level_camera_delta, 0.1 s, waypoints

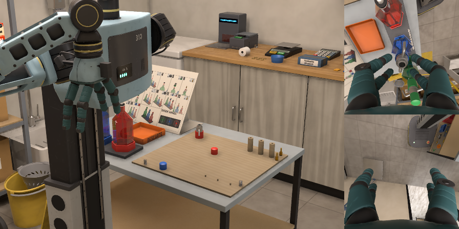R -177 354 1007, 0 100 0, 48 0 88, 112, tips 19 -66 131, 19 66 131, -19 66 131, -19 -66 131. L -322 576 1992, 0 100 0, -80 0 -61, 37, tips 19 26 131, 19 -27 131, -19 -26 131, -19 26 131. Base. Camera 839, 0 33 94, 100 1 0

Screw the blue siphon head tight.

R500500500500500500500i500500500m500500500r500500500 L499500500500409500501t500501500i500500500m500500500r500500500 B500500500
